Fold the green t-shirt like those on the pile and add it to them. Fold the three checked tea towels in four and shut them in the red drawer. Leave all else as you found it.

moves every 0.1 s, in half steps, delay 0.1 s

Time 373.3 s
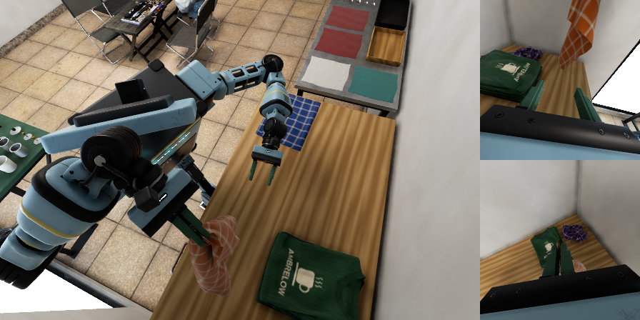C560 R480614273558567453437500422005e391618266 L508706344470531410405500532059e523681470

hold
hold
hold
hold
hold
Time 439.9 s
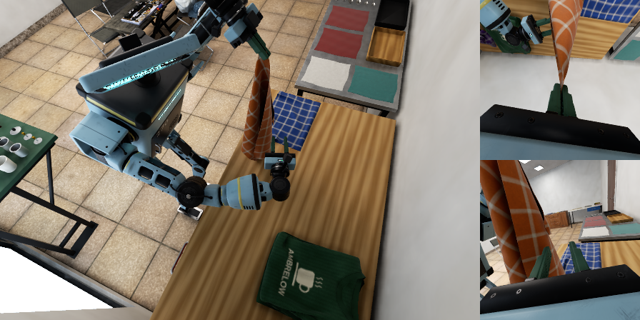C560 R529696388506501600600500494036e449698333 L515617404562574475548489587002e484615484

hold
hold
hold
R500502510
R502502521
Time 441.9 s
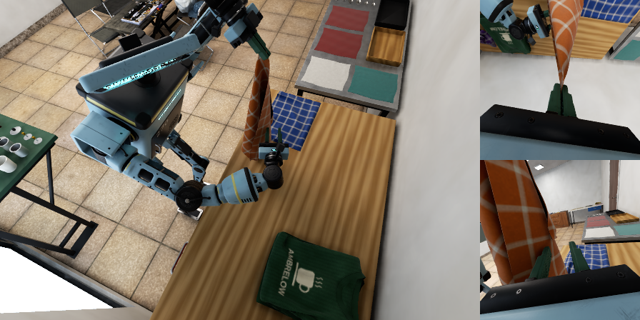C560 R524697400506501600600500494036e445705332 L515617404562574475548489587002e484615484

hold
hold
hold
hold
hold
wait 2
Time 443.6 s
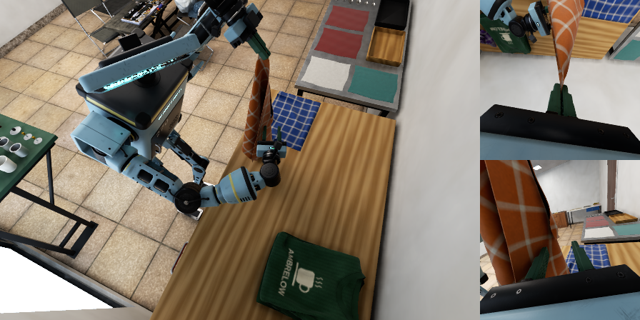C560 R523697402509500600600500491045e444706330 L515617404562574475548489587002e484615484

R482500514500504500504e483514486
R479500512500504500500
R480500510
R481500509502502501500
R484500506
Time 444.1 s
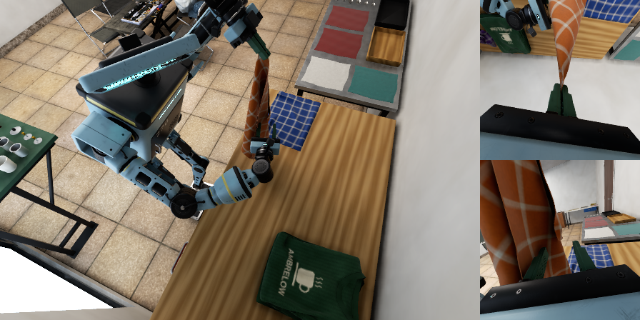C560 R518698406512500599599500488049e440710327 L515617404562574475548489587002e484615484

R489500502500502500500
hold
hold
hold
hold
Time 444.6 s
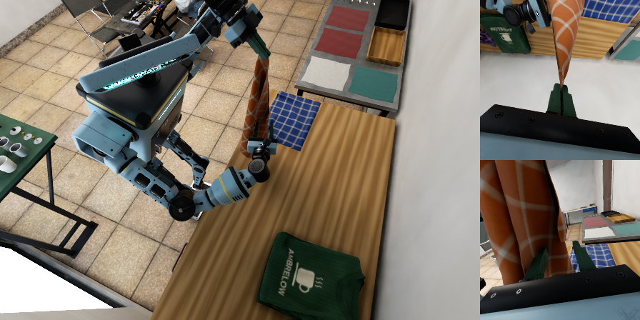C560 R516698407513500599599500487049e438712325 L515617404562574475548489587002e484615484

hold
hold
R501500498
hold
hold
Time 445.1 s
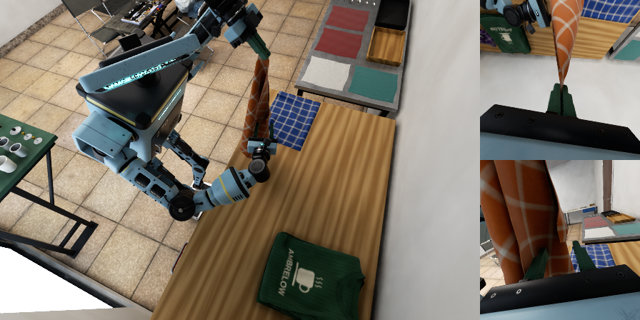C560 R516698406513500599599500487049e438712325 L515617404562574475548489587002e484615484

hold
hold
hold
hold
hold
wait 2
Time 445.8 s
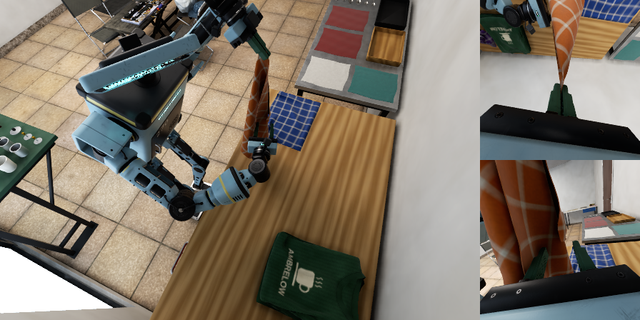C560 R516698406513500599599500487049e438712325 L515617404562574475548489587002e484615484

hold
hold
hold
hold
hold
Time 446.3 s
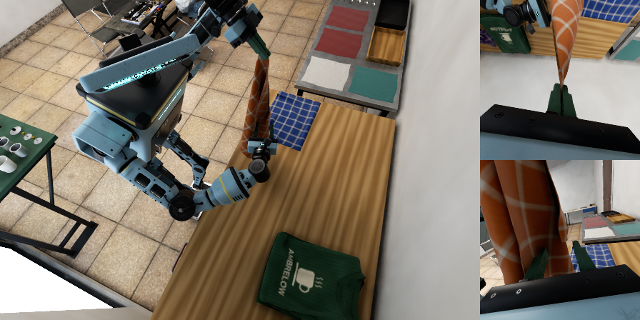C560 R516698406513500599599500487049e438712325 L515617404562574475548489587002e484615484

hold
R497500483 L502506497
R495500466500502500500 L504514491
R494502456500504500500 L506520485502504501500
R494502454500504500497 L507520483502506501500
R495504449500504500500e478498469 L507520483500508500500
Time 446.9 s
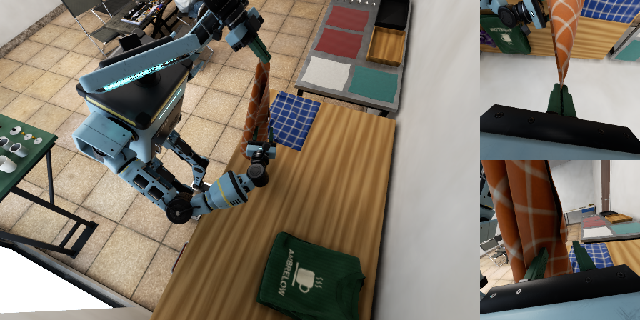C560 R515698400515500599599500485049e435712322 L516620402562575475549489586002e485617483

R493504448500504500500e476498468 L507524480500510500500
R491506447500504500500e475502472 L506526477502512501500
R493508445500506500500e472504475 L508526476502512501500
R491510447500512500500e465506470 L507526473502512501500
R491512447500518500497e456508466 L507526473500512503500
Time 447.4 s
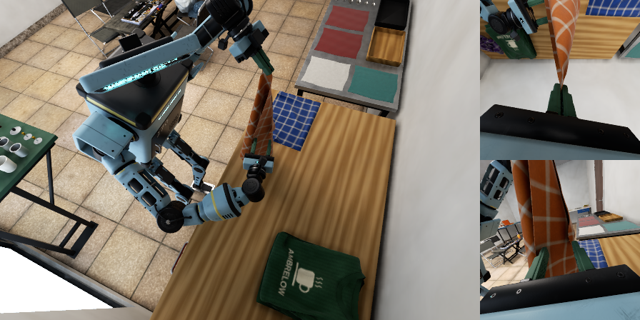C560 R513699386520500598598500480046e429712314 L518626397558575470557489581002e489620482

R487516449500520500500 L508526471500514503500
R483520451499522502500 L508524471500514500500
R480522453499524502500 L508524469500514500500
R478522455497526500500 L509520467502514501500
R477526456497526500500 L510520465502512501500e504508481
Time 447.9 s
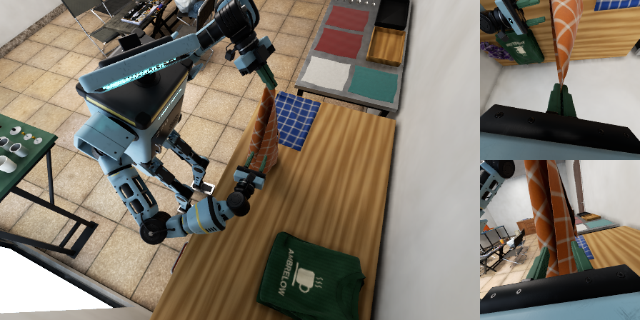C560 R509704372539501592592500461043e413716304 L520634389553576463567489573002e492625478

R477526456499526502497 L510520465500512500500
R480526459499524502500e439500476 L510518465500512500500
R485524462498524499500e446498479 L513518465502512501500
R490522463498524499500 L511516464502510501500
R490522463499524502500 L510516465500510500500
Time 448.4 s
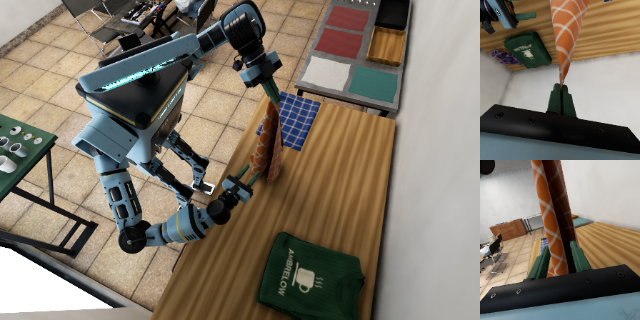C560 R503711360560504580580500440040e396717297 L523639379548577458575489565002e493628472

R490520466499524502500 L510514465501512498500
R492520470499524502500 L512514467501512498500
R493518473499522502500 L510514465500510500500
R493518473499522502500 L510512465500508500500
R494516474500520500500 L509508467502510501500
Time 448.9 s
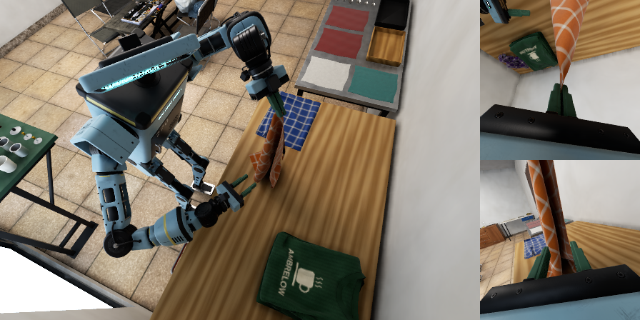C560 R501716351576506564564500423040e385715294 L526643369543578455581488557002e494631464

R495516479500518500500 L508506471502510501500
R497516480499518502500 L510508473500508500500
R497512483499516502497 L509506474500506500500
R498510486499514502497 L508504476500506500500
R498510489500512500500 L505504479501506498500
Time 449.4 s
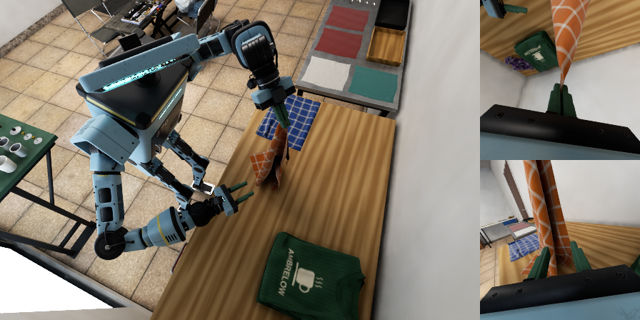C560 R500721345587507550550500413039e380711291 L529645361539579452586488550002e493634456

R499506492 L503502490
hold
hold
hold
hold
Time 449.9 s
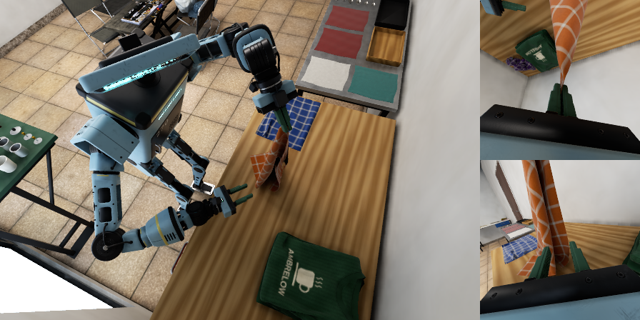C560 R499722343589507545545500411037e379710290 L529646358538579452587487548002e492634453

hold
hold
L500500500
hold
hold
R499506492498496503500 L495506496
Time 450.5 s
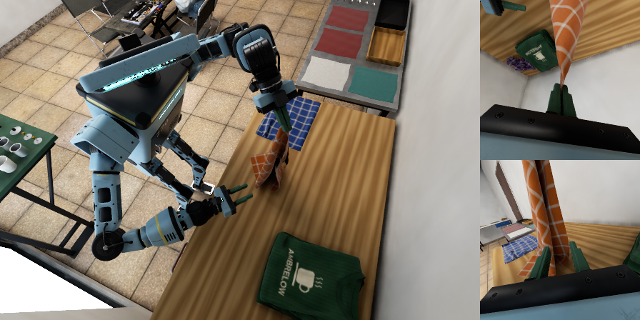C560 R499722343589507545545500411037e379710290 L529646358538579452587487548002e492634453

R496512482495490506503 L490514493500500503500
R493516475495484506500 L489520492502498504500
R494520474494482508500 L486522492505498504500e497502493
R493522473493480510500 L484524491505498504500e496498492
R492520470493478510500 L483526490502498504500
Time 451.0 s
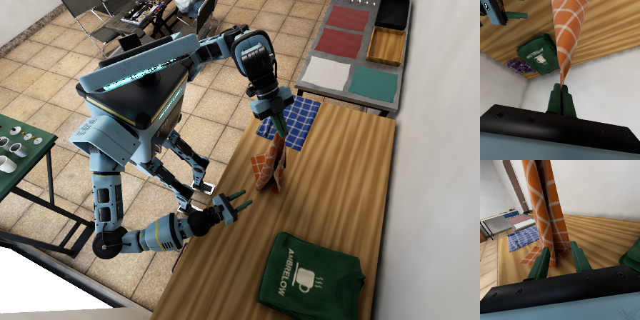C560 R498726338582515555556499417040e377714292 L526651356537581454586488549002e492635452

R491522471493478510500 L481528489504498505500
R493520473492476511500 L481530489505498504500
R494520474490476510500 L481528489505498504500
R499522474490476510500 L481530489504498505500
R505520476489478509500 L481530489504498505500
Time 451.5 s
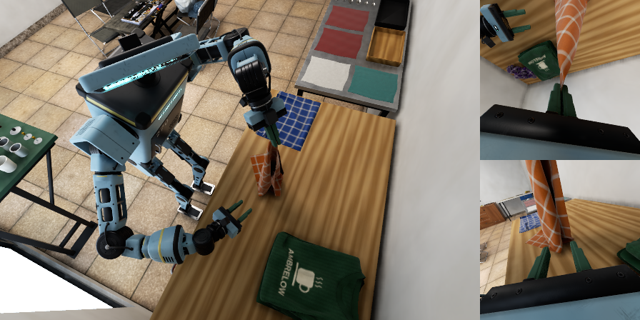C560 R496732330566527570573499432040e382713292 L521658353535584458586490551002e491637449

R509516477489480509500 L483528490502498504500
R510516480490480507500 L484524491502498504500
R512514484490482507500 L486522492503498502500
R512512487493484507500 L487520493503498502500
R511510488494488505500 L487516493503500502500
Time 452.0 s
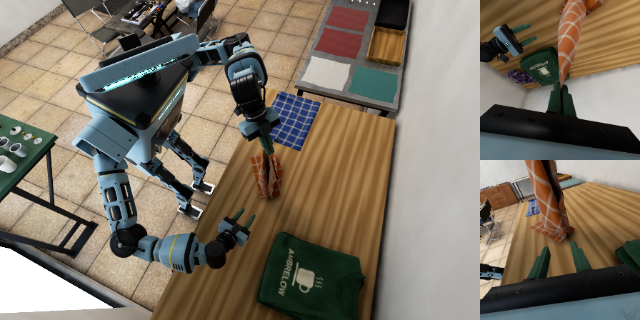C560 R498736324549538578585500447040e394712293 L517665351533586461585491552002e491639446

R507504493495494504500
L498502499
hold
hold
hold
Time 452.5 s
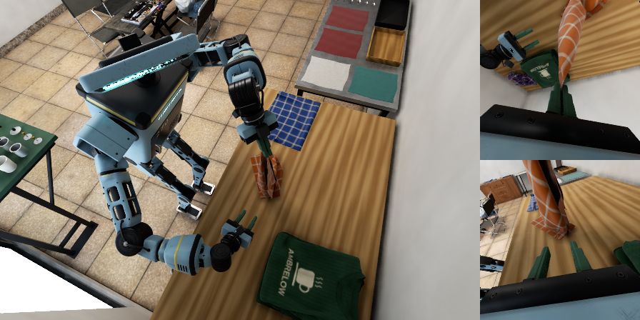C560 R499737323545541579587500451040e399711294 L515667350532587462585491552002e491640445

hold
hold
B500498500
B500493500
B500487500
R498502496 B501481500
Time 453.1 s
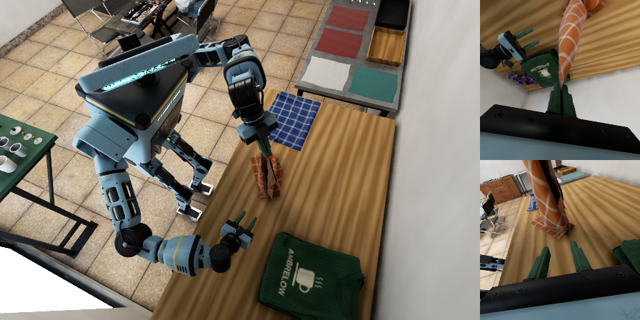C560 R499737322545541579587500450040e399711293 L515667349532587462585491552002e491640444

B501475500
B500471500
B500469500
B500467500
B500466500
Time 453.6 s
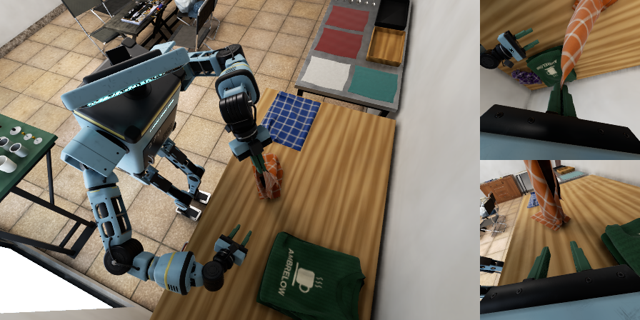C560 R493737307545541579587500450040e394711280 L509667334532587462585491552002e486640431

B501466500
B501468500
B500471499
B500475499
B500480500
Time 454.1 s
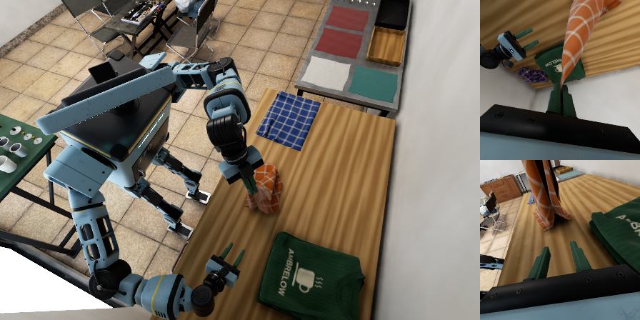C560 R487737290545541579587500450040e387711263 L503667317532587462585491552002e479640414

B500485501
B500491500
hold
hold
hold
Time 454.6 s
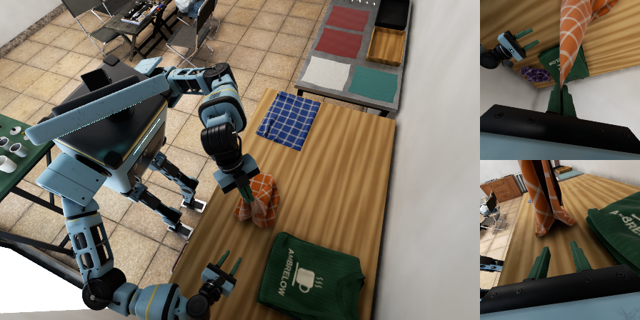C560 R485737285545541579587500450040e384711257 L501667312532587462585491552002e476640407

hold
hold
hold
hold
hold
hold
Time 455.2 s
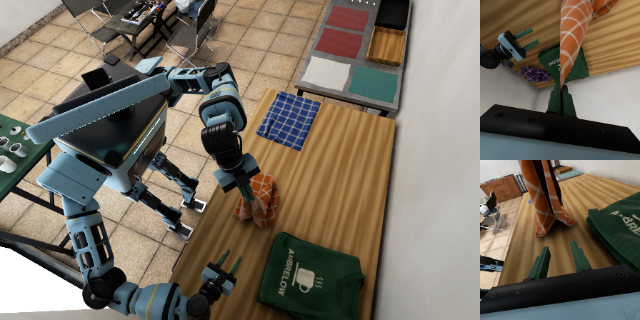C560 R485737285545541579587500450040e384711257 L501667312532587462585491552002e477640407

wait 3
L496500502 B502499500
L490500503 B505499500
L486500502 B507500500
L484502506 B509500501
L479500509 B512500501
L476500510 B514500501
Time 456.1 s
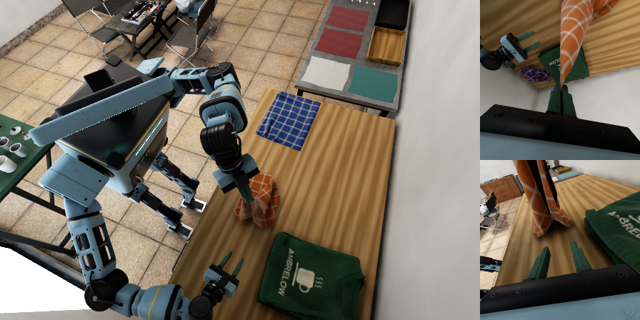C560 R487737284545541579587500450040e387711255 L500667312532587462585491552002e480640408

L476502510 B514500501
L474500508 B514499501
L470498511 B515499500
L471500509 B514500500
L477500508502502501500 B513500501
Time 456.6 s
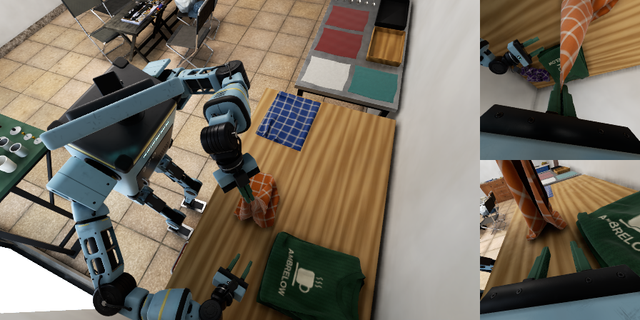C560 R495737281545541579587500451040e395711252 L500667312533586462585491552002e488639408

L479500509 B512500501
L480500508 B510500501
L484500506 B507500500
L490498503 B505500500
L493498503
